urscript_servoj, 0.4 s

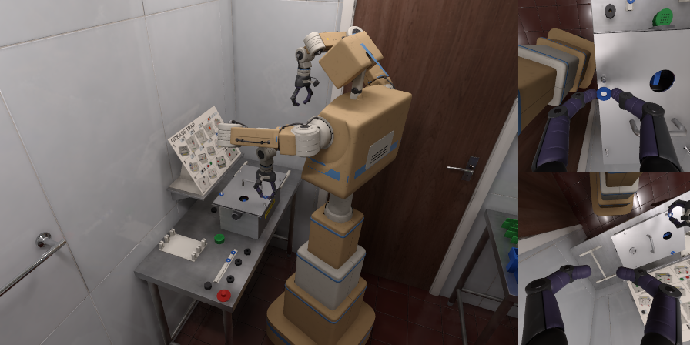R joints 135 9 -103 93 -83 44 87, 349 -118 577, 0 0 -100, 9 100 0, 33, tips 0 -25 130, 0 24 130. L joints 83 24 -112 117 -70 -17 23, 283 192 238, 0 0 -100, 93 38 0, 19, tips 0 18 146, 0 -18 147. Torso joints 724. Base. Camera -549 1086 1173, 58 -60 -55, -71 -70 0
servoj([2.3647, 0.1619, -1.7911, 1.6280, -1.4570, 0.7716, 1.5101]) # right
rq_move(189) # right
set_thumb([0.000, -0.025, 0.130]) # right
set_index([0.000, 0.024, 0.130]) # right
servoj([1.4557, 0.4249, -1.9585, 2.0410, -1.2281, -0.2905, 0.4060]) # left
rq_move(216) # left
set_thumb([0.000, 0.018, 0.146]) # left
set_index([0.000, -0.018, 0.147]) # left
set_torso([0.724])
set_base([0.000, 0.000, 0.0000])

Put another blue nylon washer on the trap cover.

servoj([2.3646, 0.1617, -1.7915, 1.6271, -1.4569, 0.7717, 1.5091]) # right
servoj([1.4426, 0.4404, -1.9661, 2.0422, -1.2157, -0.3090, 0.3892]) # left
rq_move(245) # left
set_thumb([0.000, 0.015, 0.145]) # left
set_index([0.000, -0.013, 0.145]) # left
set_base([0.000, 0.000, -0.0003])
